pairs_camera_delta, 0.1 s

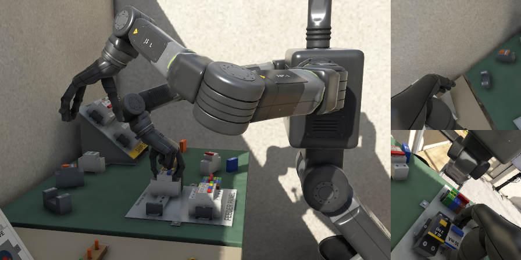R -85 129 1116, -2 97 23, 99 6 -16, 39, tips 15 18 124, 23 72 125, 6 72 124, -10 43 56, -22 42 51. L -228 -32 869, -1 97 23, 99 5 -16, 96, tips 15 12 123, 21 -106 124, 4 -106 125, -13 -107 122, -28 -104 102. Base. Camera 458, 1 -97 -23

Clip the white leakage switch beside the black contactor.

R: position x=+1 y=+18 z=+5 rotation rx=+0.3 ry=+0.0 rz=-0.1 grip=-14 thumb thumb_x=+1 thumb_y=+21 thumb_z=-4 index index_x=-1 index_y=-10 index_z=-2 middle middle_x=+0 middle_y=-10 middle_z=-2 ring ring_x=+0 ring_y=+0 ring_z=+0 little little_x=+0 little_y=+0 little_z=+0 | L: position x=+0 y=+0 z=+0 rotation rx=-0.1 ry=+0.0 rz=-0.1
